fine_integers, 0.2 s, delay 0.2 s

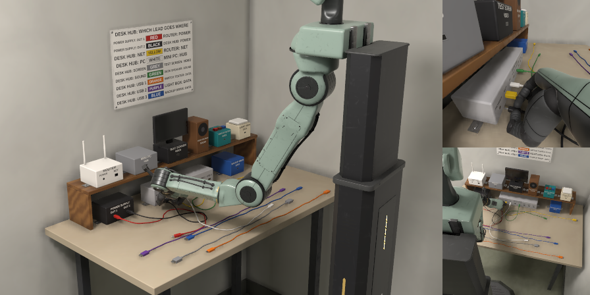R 714 -43 801, 57 -14 -81, -18 -98 3, 0, tips 23 41 129, 25 66 132, 8 55 75, -14 52 68. Base. Camera -766 1601 1760, 56 -76 -32, -80 -59 0
71399,-4278,80090,28946,-2518,9327,0,2279,4149,12913,2496,6572,13197,822,5458,7493,-1418,5150,6759,0,0,0

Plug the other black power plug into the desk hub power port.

71432,-4260,80066,28968,-2498,9316,13,2372,5448,12311,2701,5223,12398,823,5456,7441,-1418,5248,6611,-33,0,3
